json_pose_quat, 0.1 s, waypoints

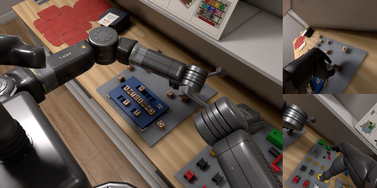R 434 -212 1031, 0 0 -100, 100 0 0, 96, tips 15 -12 123, 21 106 124, 4 106 125, -13 107 122, -28 104 102. L 551 64 842, 0 0 -100, -42 -91 0, 12, tips 15 -27 124, 15 -66 126, 7 -43 74, -9 -40 66, -21 -39 59. Base. Camera 115 -338 1612, 32 52 -79, 77 -63 -11
{"right": {"position": [0.434, -0.212, 1.031], "rotation": [0.001, -0.707, -0.707, 0.001], "gripper": 0.096, "thumb": [0.015, -0.012, 0.123], "index": [0.021, 0.106, 0.124], "middle": [0.004, 0.106, 0.125], "ring": [-0.013, 0.107, 0.122], "little": [-0.028, 0.104, 0.102]}, "left": {"position": [0.551, 0.064, 0.842], "rotation": [0.001, 0.977, -0.215, 0.000], "gripper": 0.012, "thumb": [0.015, -0.027, 0.124], "index": [0.015, -0.066, 0.126], "middle": [0.007, -0.043, 0.074], "ring": [-0.009, -0.040, 0.066], "little": [-0.021, -0.039, 0.059]}, "base": [0.000, 0.000, 0.000]}

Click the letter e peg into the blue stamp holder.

{"right": {"position": [0.434, -0.211, 1.032], "rotation": [0.000, -0.707, -0.707, 0.001]}, "left": {"position": [0.551, 0.064, 0.838], "rotation": [0.000, 0.976, -0.219, 0.001], "index": [0.016, -0.066, 0.126], "middle": [0.006, -0.043, 0.073], "ring": [-0.010, -0.040, 0.065]}}
